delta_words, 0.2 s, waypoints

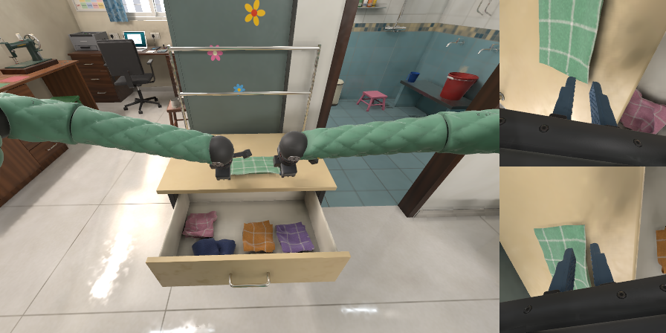R 126 515 606, -2 86 50, 10 50 -86, 22. L -92 516 598, -1 84 55, 2 55 -84, 21. Base. Head 0 39. Camera 1362, 0 64 77, 100 0 0

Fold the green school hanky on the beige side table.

R right 2 up 12 away 1 tipnear 4 ccw 5 tipright 3 open 1 L left 11 up 13 near 4 tipnear 1 B500500500
